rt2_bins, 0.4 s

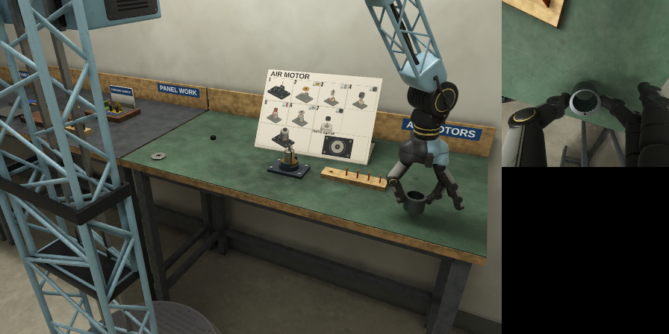R 461 -681 65, 2 -3 -100, 39 -92 4, 47, tips 0 -37 175, 30 100 175, 0 33 178, -30 99 175. Camera -506 -778 625, 75 47 -47, 53 -85 -2

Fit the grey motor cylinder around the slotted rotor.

0 138 183 150 128 128 227 202 128 128 128 128 128 128 128 128 128 128 128 128
